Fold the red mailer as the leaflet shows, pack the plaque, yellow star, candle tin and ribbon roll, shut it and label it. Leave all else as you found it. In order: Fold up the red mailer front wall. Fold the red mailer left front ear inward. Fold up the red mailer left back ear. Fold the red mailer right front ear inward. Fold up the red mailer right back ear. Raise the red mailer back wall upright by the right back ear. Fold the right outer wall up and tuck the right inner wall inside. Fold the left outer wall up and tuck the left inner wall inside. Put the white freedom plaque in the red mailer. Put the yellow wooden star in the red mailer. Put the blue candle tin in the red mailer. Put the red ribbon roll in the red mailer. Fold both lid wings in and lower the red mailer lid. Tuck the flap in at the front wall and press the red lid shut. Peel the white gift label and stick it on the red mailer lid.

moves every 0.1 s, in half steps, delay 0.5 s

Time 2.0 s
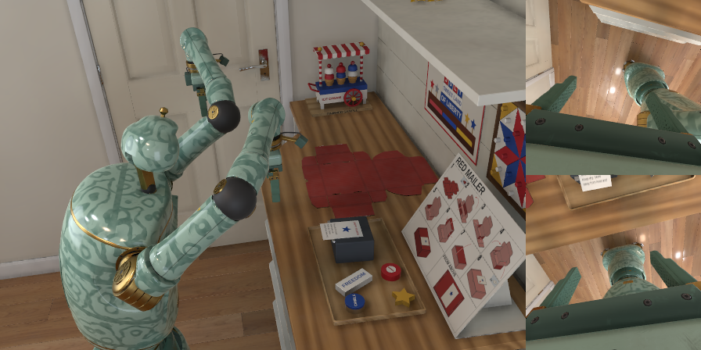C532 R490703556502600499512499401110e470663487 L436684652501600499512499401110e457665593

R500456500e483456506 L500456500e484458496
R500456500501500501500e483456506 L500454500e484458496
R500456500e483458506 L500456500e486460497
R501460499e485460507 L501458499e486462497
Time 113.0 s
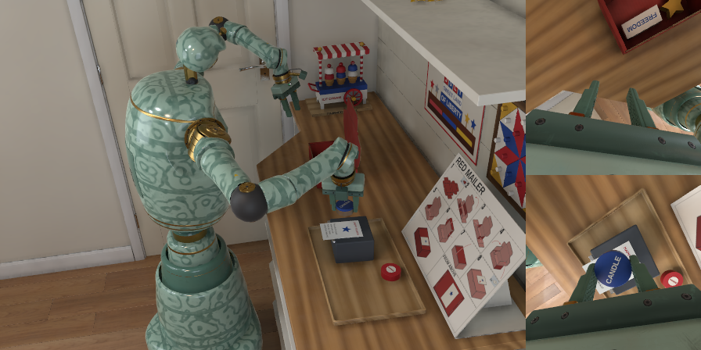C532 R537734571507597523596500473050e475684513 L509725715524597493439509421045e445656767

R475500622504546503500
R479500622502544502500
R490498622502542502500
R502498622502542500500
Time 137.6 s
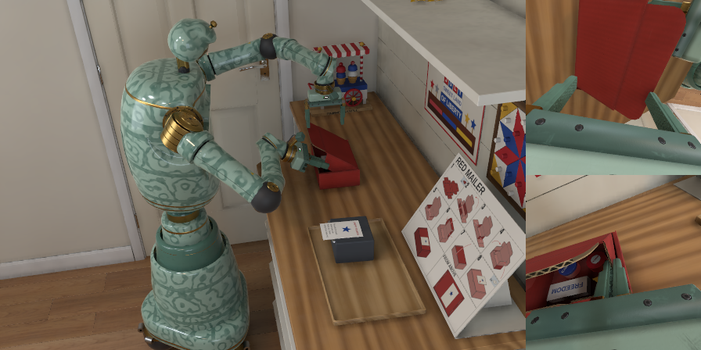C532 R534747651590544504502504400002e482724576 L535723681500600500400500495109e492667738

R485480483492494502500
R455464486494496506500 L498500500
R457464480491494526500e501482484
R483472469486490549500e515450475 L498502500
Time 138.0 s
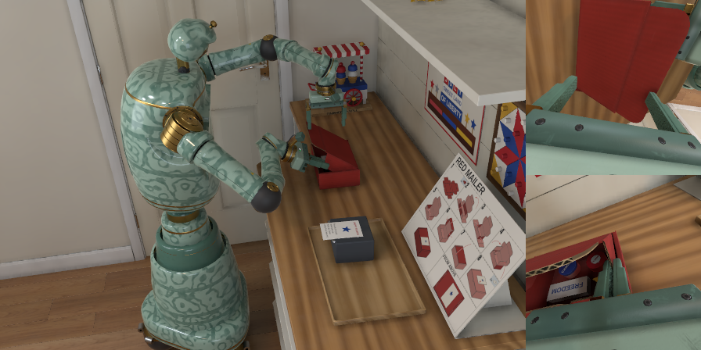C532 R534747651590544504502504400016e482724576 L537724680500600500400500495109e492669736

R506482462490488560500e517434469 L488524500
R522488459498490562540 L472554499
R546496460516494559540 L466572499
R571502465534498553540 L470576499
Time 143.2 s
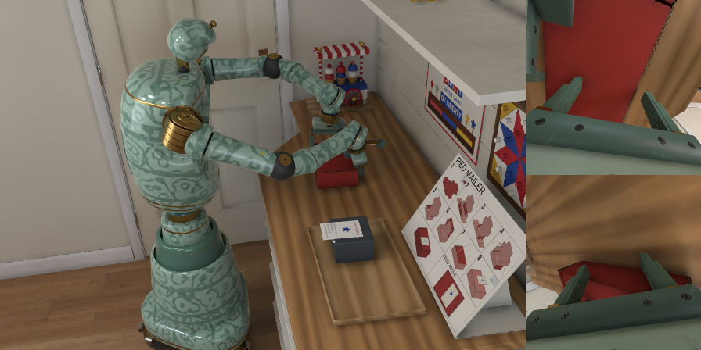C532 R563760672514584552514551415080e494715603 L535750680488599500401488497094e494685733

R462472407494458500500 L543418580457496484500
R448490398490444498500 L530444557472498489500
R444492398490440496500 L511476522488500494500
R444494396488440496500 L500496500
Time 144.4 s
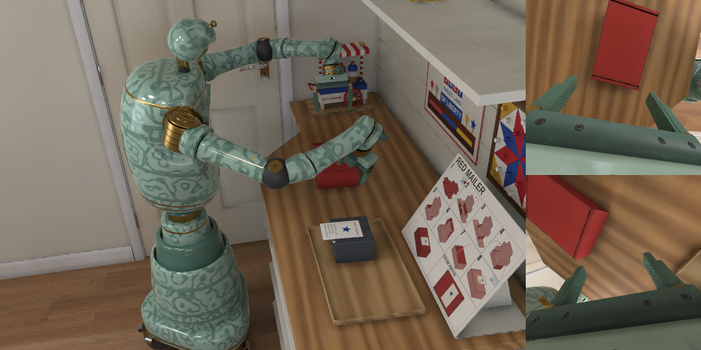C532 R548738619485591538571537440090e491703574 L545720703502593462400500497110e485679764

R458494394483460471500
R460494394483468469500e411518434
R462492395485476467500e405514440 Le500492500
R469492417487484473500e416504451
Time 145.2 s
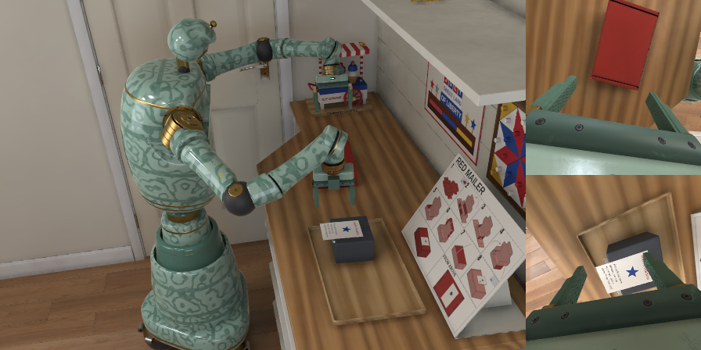C532 R530735573505600505600495496090e467703546 L545720703501593462400500497110e485679764

R500500500
R500502500500500500520
R506520500500500494500
R512544500502500488500
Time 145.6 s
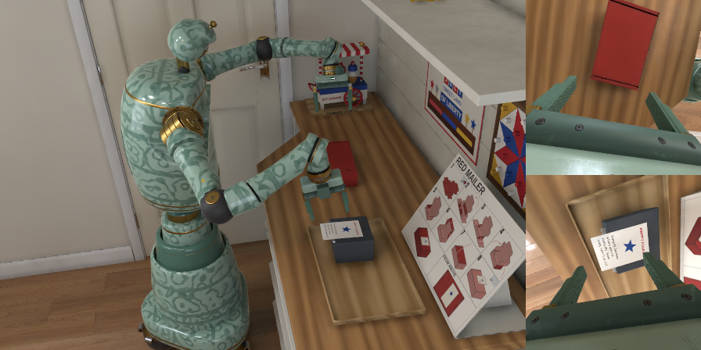C532 R526734563517598501598483504090e453703538 L545720703501593462400500497110e485678764

R516556499501500486500
R514554499500500488500
R510546500500500492500
R508538502
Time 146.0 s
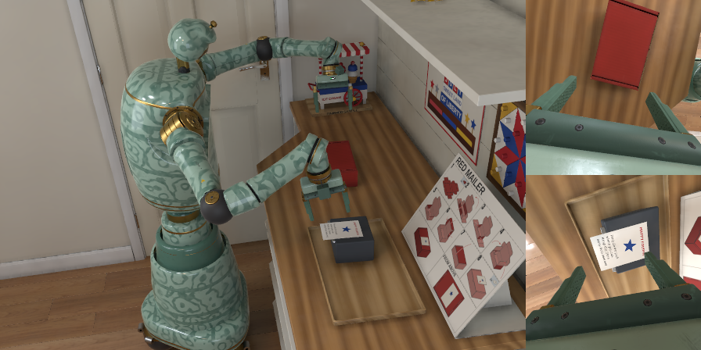C532 R527735562518598501598482504108e452703538 L545720703502593463400500497110e485678764

R514524501
R524506501
R524486501
R518472501
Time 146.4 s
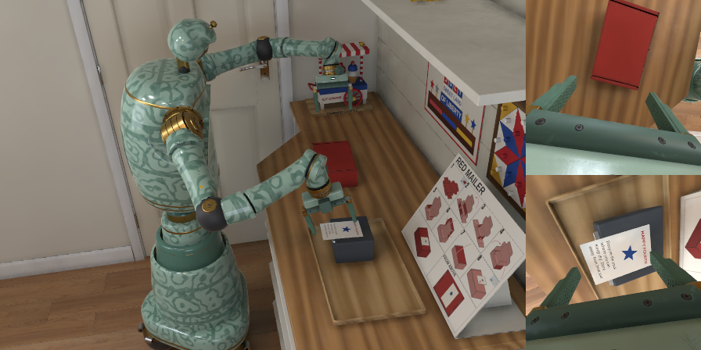C532 R530746562526596501596474504110e449709539 L545720703502593463400500497110e485678764

R514468501
R518468501
R520470501
R520472501500500498464
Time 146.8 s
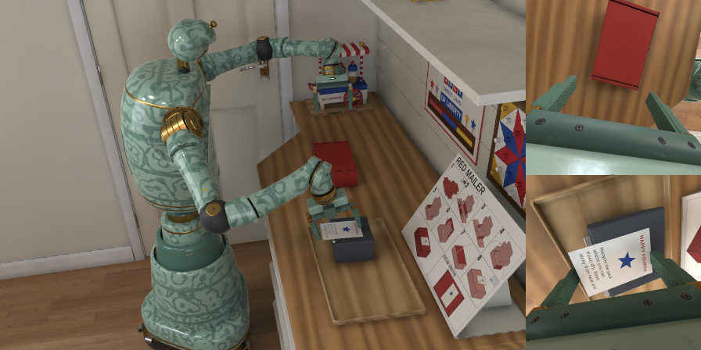C532 R534750563527596502596473505110e450713541 L545720703502593463400500497110e485678764

R506484502
R488498500500500500460e492502496
R476504497500500500477e478502489
R472504499500500500460
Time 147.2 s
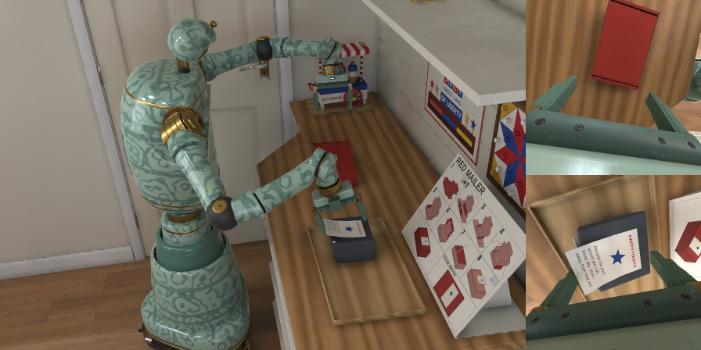C532 R537744563527596501596473505110e455712542 L545720703502593463400500497110e485678764

R472504499500500500464
R472504499500500500471
R474504497
R472506499
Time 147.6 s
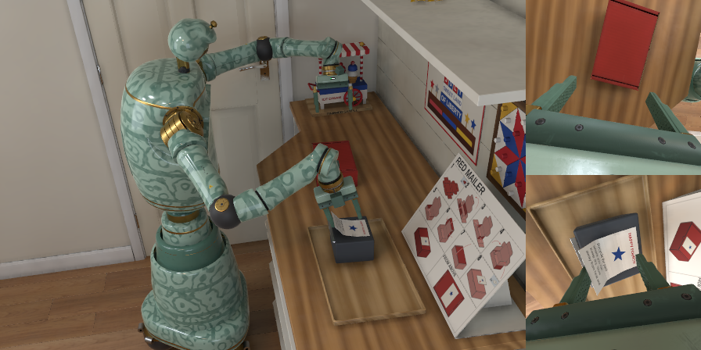C532 R538742563527596501596473505056e457711543 L545720703501593462400500497110e485678764

R480502499
hold
hold
hold
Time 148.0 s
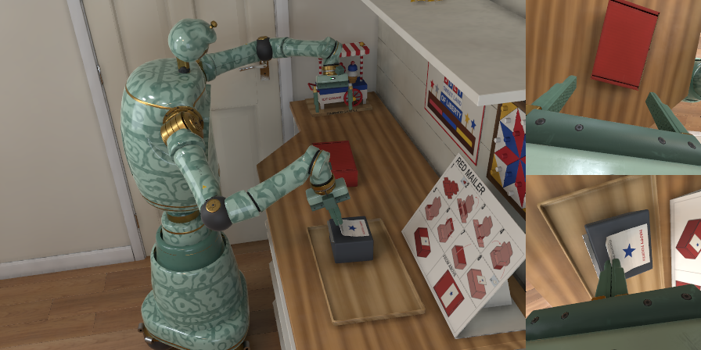C532 R532743563527596501596473505000e451709540 L545720703501593462400500497110e485678764

hold
R504482502500500504500
R508464502500500508500
R512454502498500510500
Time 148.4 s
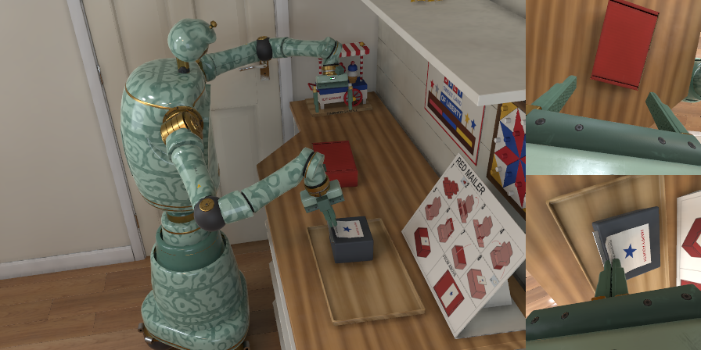C532 R529743562527596501596473505000e447708538 L545720703502593462400500497110e485678764

R512454502498500510500
R512452502500500510500
R514450501500500510500
R518446501500500510500
R520444503500500510500
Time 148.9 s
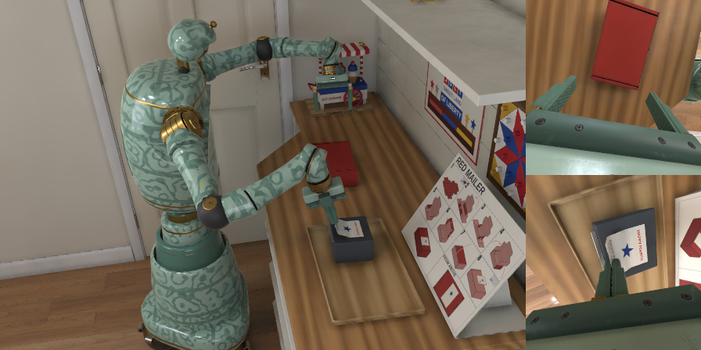C532 R530740563525597501597475505000e451707539 L545720703502593463400500497110e485678764

R520444501498500510500
R518448509498500508500
R510466552500502494500
R504484596501502478500
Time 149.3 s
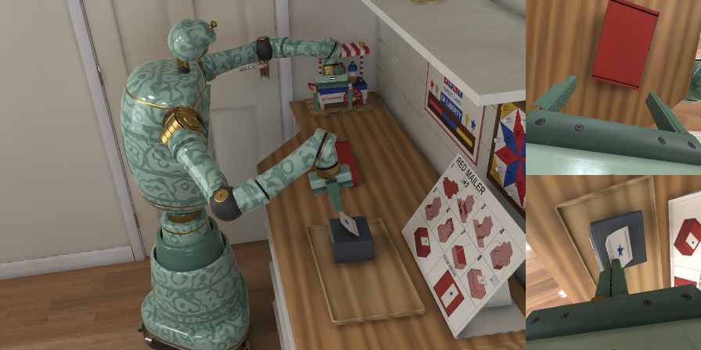C532 R533729563517599501598483505000e460702541 L545720703502593463400500497110e485678764

R499496618501502470500
R499496624503502468500
R499496622503502468500
R499496622503502470500
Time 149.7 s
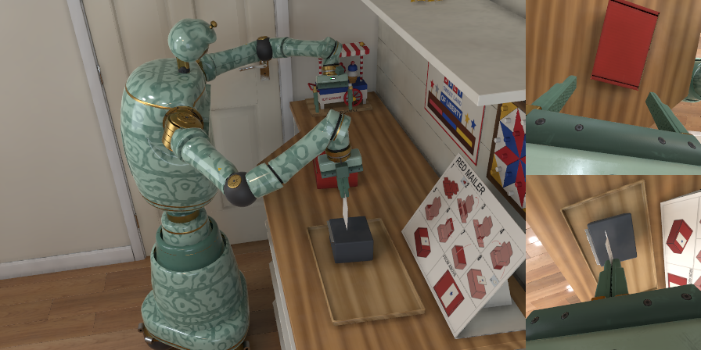C532 R538718564510600500599490505000e469694546 L545720703502593463400500497110e485678764

R499496624501502470500
R499494624501502468500
R499494622503502468500e547524562
R499496620503500468500e547526570
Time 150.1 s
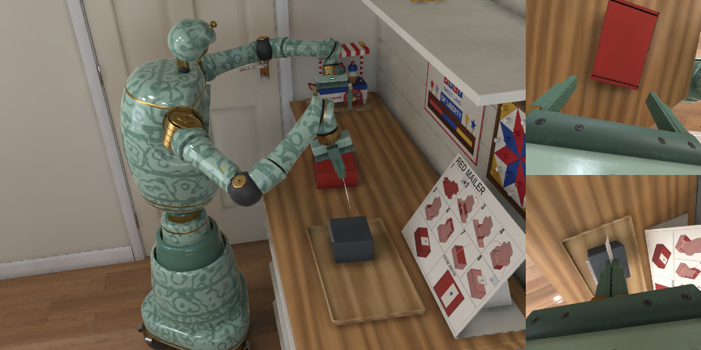C532 R538716586529596500596471503000e471697548 L545720703501593463400500497110e485678764

R497506618501500468500e545530580
R499518616501502468500e540540586
R499532612501502468500
R498544608501502466500
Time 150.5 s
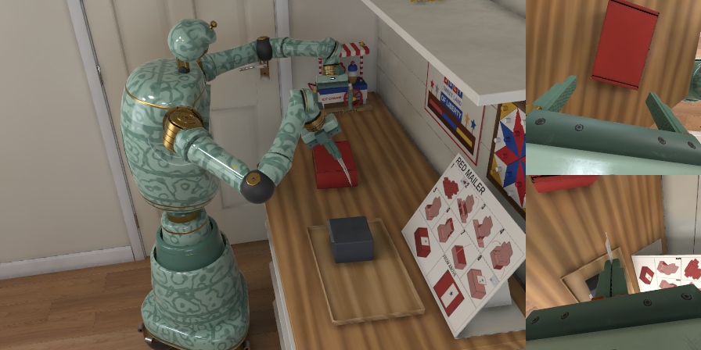C532 R538715613550586500586450501000e479701557 L545720703501593463400500497110e485678764

R498550604501500466500
R498552600499500468500
R497544580499500474500
R498530554499500482500
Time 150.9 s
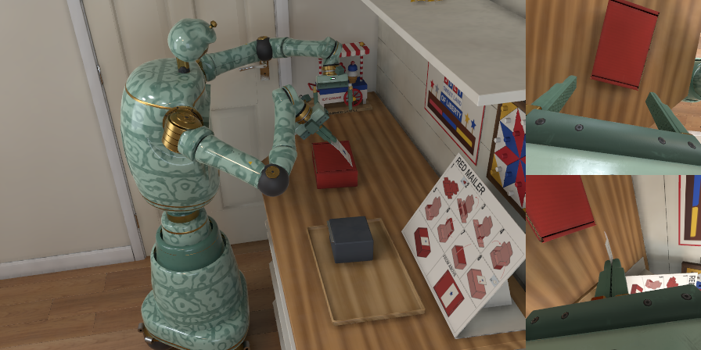C532 R538716638570572500572430500000e489707573 L545720703501593463400500497110e485678764

R499516526
hold
hold
hold
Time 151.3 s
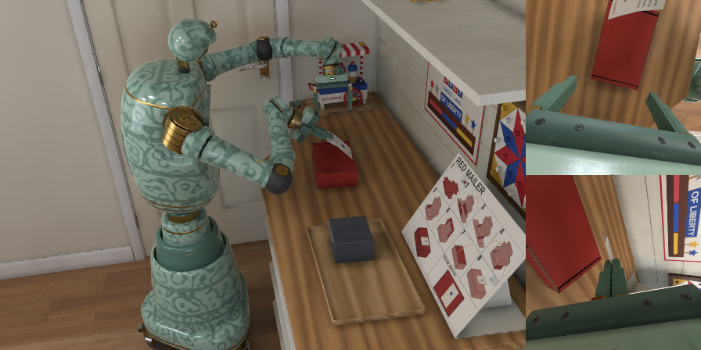C532 R538726661585553499553415499000e491719592 L545720703502593463400500497110e485678764

R498500500
hold
R498512500500498500500 L503512476500500500460
R498534500500494500500 L509536432500502500460
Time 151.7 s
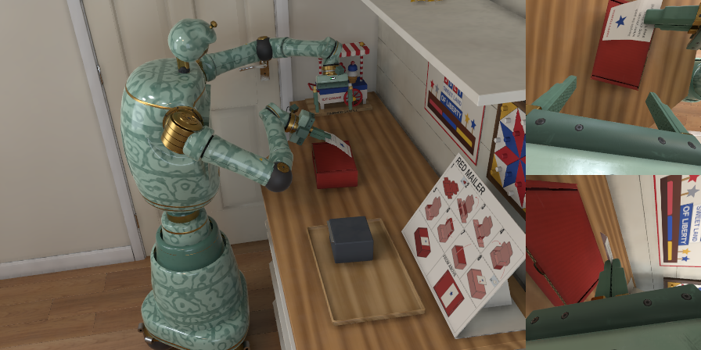C532 R538730669589546499546411500000e491721598 L545720703502593463400500497110e485678764

R492548498500494498500 L516554399500504500460
R486548499 L518558389502504500460
R480544501500498500500 L516558391500502498460
R480540501 L514560397500502498460
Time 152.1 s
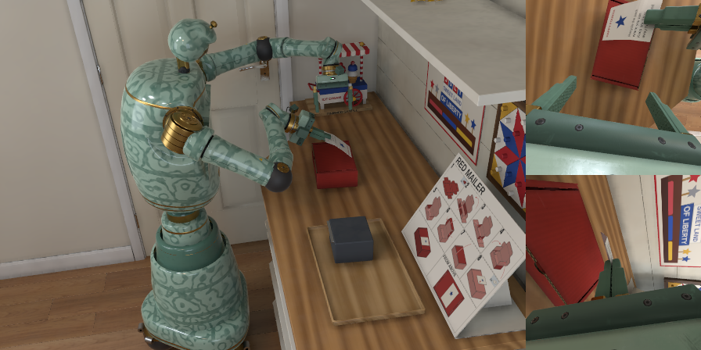C532 R538730669589546500546411500000e491721598 L545720702502593462400500497110e485678764

R482540501 L511566418500502498500
R484540501 L506568454e502530450
R488530502 L503558484
R492514502 L502538498
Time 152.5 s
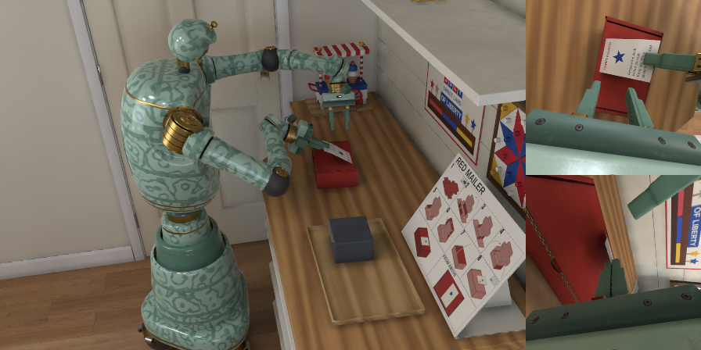C532 R536740669589545502545411501000e489723595 L549731682500593463400500499030e491683749

R498498500500500500516 L498526500
R504490500 L500520500
R496492500 L500516500
R480494501
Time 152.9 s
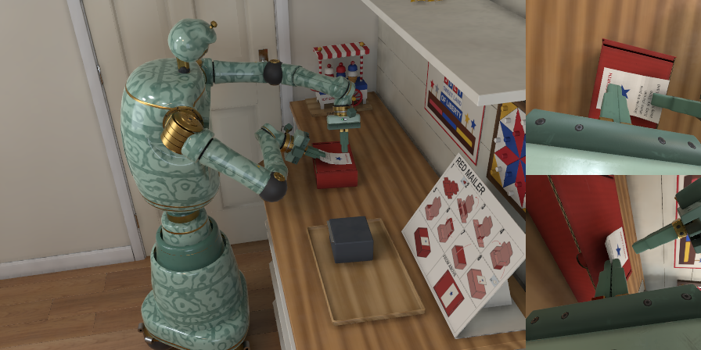C532 R532749669589545503545411501000e486727595 L551745668500593463400500501000e493690732

R466496499e492514502
R464498499
R469488481500500502500 L498502500
R470468447500500504500 L494484500
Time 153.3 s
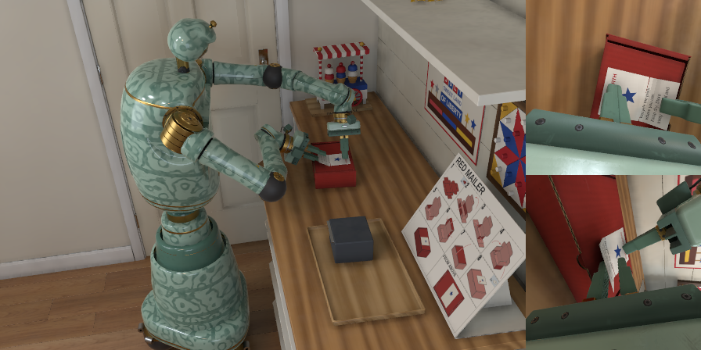C532 R532749669589545503545411501016e486727595 L551750668500593463400501500000e493694731

R481458417498500510500 L470476499
R498460406499500516500e489470414 L432482499
R510464404499500522500e494450408 L428500503
R516466403499500526500e490440406 L460512502
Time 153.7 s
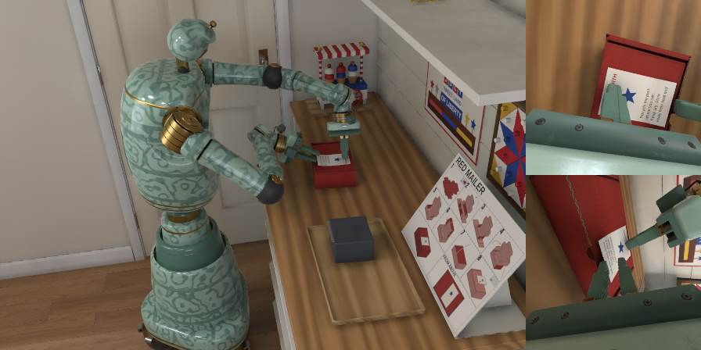C532 R525748669589545503545411501016e484730595 L551750668501593463400501500000e493694731

R520466401499500526500e482436409 L490520498
R520466401499502526500e476432411 L498520498
R513474425499502520500 L496504502
R505484464500500510500 L494482502
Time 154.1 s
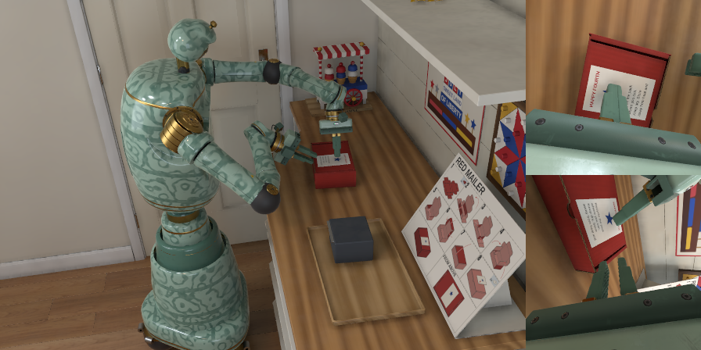C532 R523740651584554503554416502016e481729582 L542747667501593463400501500000e493692739

L480474501
L458482500
L454500502
R500500500 L470514501e497500516
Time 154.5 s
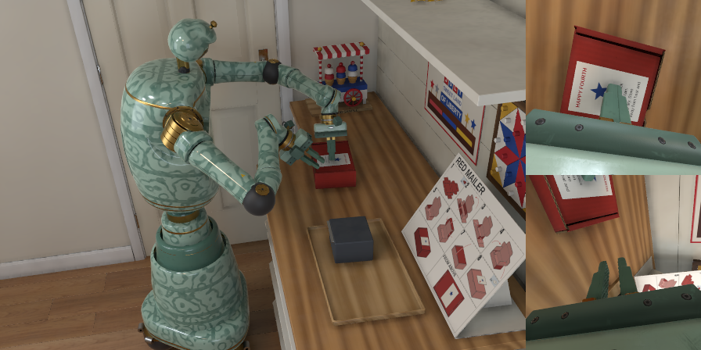C532 R527733631573569502569427502016e478715562 L539751667501593463400501500000e492694743

L488520500
L496520500
L498514500
hold
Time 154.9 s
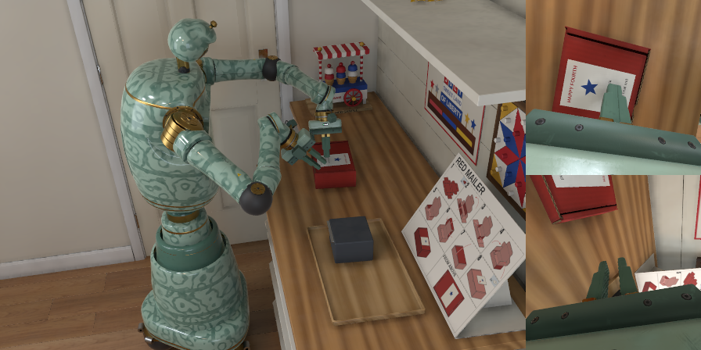C532 R527732628571571503571429502016e476712558 L534747668501593463400501500000e491691746

L500484504
L500442510
L503416530500500500540
L505424562502500500540
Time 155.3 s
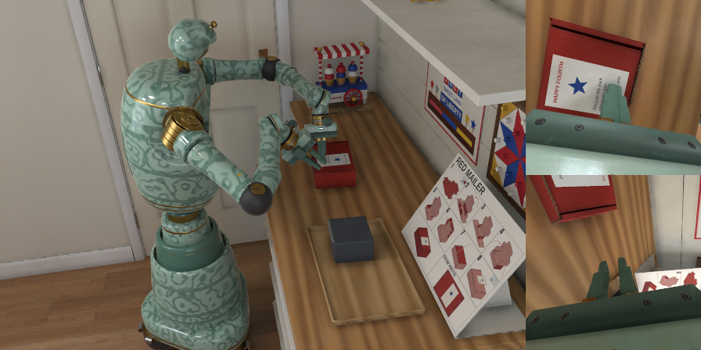C532 R528732628571571503571429502016e476712558 L531751668501593463400501500000e491692748

L507440586504500502540
L512450596504502502540
L512454596502502502540
L510454596502500502523
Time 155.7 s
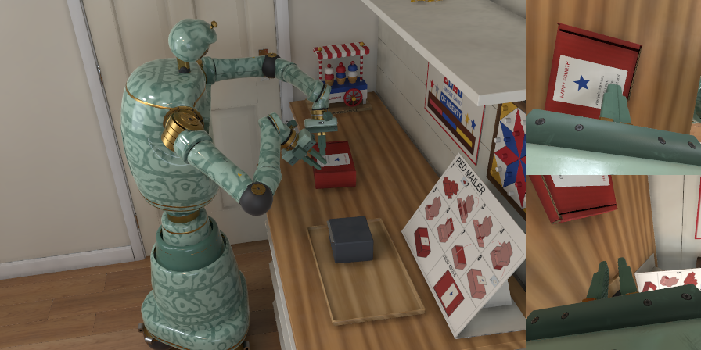C532 R528733628571571503571429502016e476712558 L531743669501593463400501500000e491690749

L507464574e478476539
L503482536502500500500
L500496510
hold
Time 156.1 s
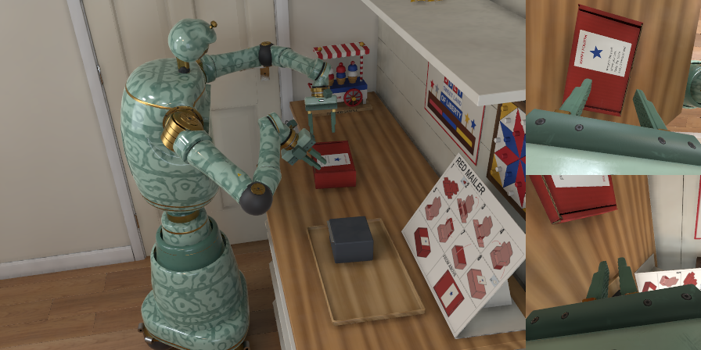C532 R528733628571571503571429502016e476712558 L533731687500594465400500501079e487682760

hold
hold
hold
hold
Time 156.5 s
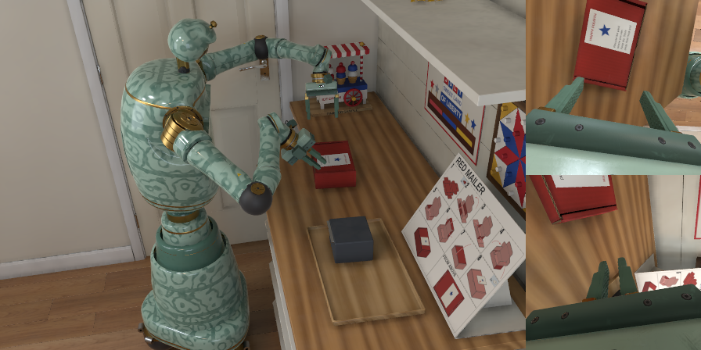C532 R528732628571571503571429502016e476712558 L535725700500594465400500501090e483678769

R498502500
hold
hold
R500498500
R500498500500500500540
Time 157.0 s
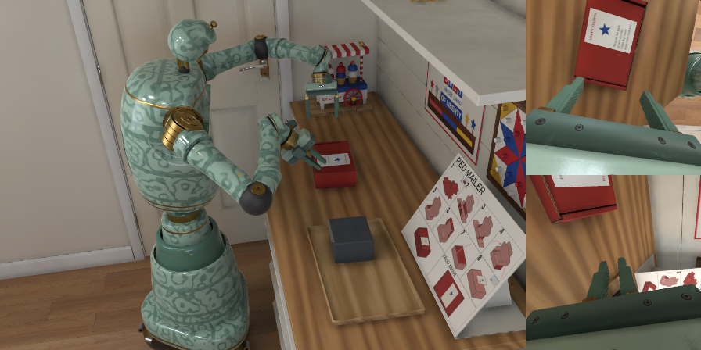C532 R528733628571571503571429502016e476712558 L535725700500594466400500501090e483678769

R500498500500500500540
R500498500500500500540
R498498500500500500540
R498500500500500500540
R498500500500500500540
R500500498500500500535
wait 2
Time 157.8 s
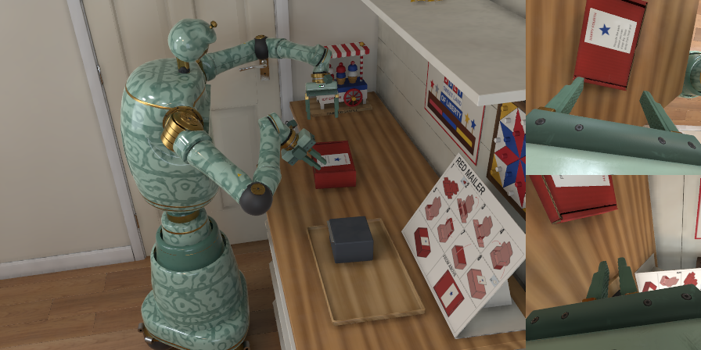C532 R528733628571571503571429502016e476712558 L535725700500594466400500501090e483678769

R498498500
hold
hold
hold
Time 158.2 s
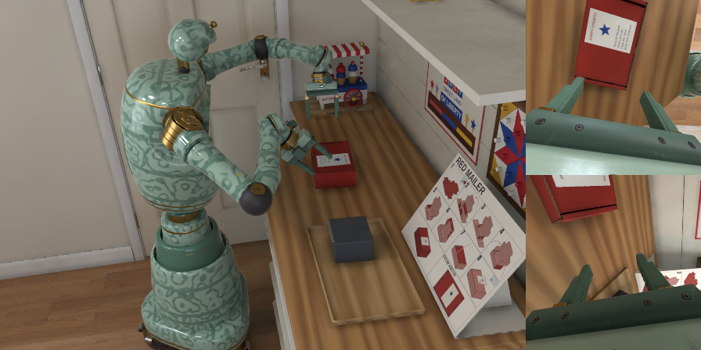C532 R528733628571571503571429502080e476712558 L535725700500594466400500501090e483678769

hold
hold
hold
hold
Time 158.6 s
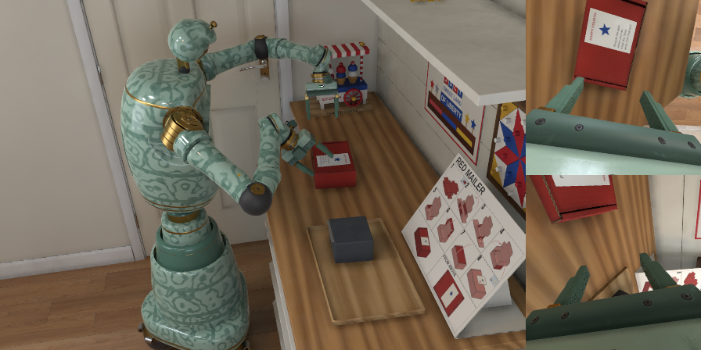C532 R528733628571571503571429502080e476712558 L535725700500594466400500501090e483678769

hold
hold
hold
hold
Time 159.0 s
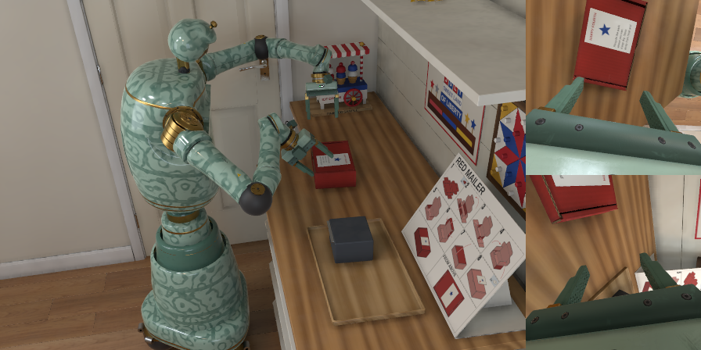C532 R528733628571571503571429502080e476712558 L535725700500594466400500501090e483678769

done
